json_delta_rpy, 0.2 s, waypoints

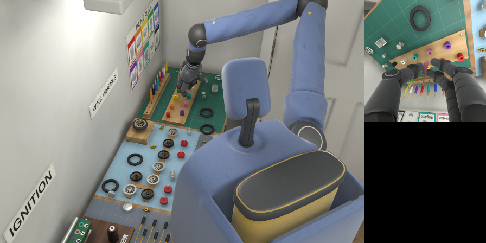R 771 -226 117, 34 -5 -94, -29 94 -16, 9, tips 0 -14 177, 15 22 178, -15 12 178. Base. Camera -552 519 1249, 66 -36 -66, -47 -88 1

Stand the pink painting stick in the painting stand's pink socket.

{"arm": {"position": {"x": 0.1, "y": -0.3, "z": -6.2}, "rotation": {"roll": -0.1, "pitch": 0.1, "yaw": 0.0}, "grip": 0.00, "thumb": {"thumb_x": 0.0, "thumb_y": 3.0, "thumb_z": -1.2}, "index": {"index_x": 0.0, "index_y": -0.6, "index_z": 0.0}, "middle": {"middle_x": 0.0, "middle_y": -4.6, "middle_z": -1.4}}, "base": {"forward": 0.1, "left": 0.1, "turn_left": 0.1}}
